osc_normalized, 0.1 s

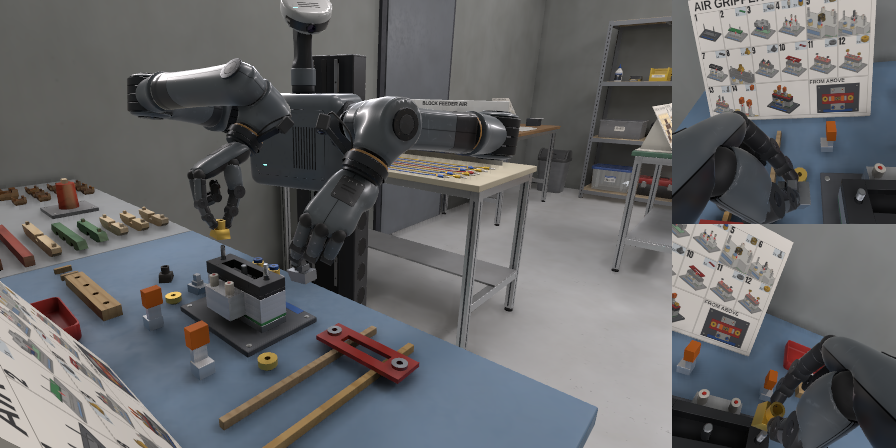R 545 130 161, 17 13 -98, 86 -51 8, 2, tips 16 32 123, 24 57 124, 6 45 64, -13 42 57. L 589 328 145, -5 -43 -90, -98 -14 13, 0, tips 17 -36 123, 24 -55 125, 6 -45 63, -14 -43 56. Base. Camera 1068 626 375, -85 -44 -30, -46 89 0

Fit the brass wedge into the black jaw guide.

[0.016, 0.097, -0.044, 0.000, -0.006, 0.037, 1.00, 0.000, 0.000, 0.000, 0.000, 0.000, 0.000, 0.000, 0.000, 0.000, 0.000, 0.000, 0.000, 0.000, 0.000, 0.000, 0.000, 0.000, 0.000, 0.99, 0.000, 0.000, 0.000, 0.000, 0.000, 0.000, 0.000, 0.000, 0.000, 0.000, 0.000, 0.000, 0.000, 0.000, 0.000]
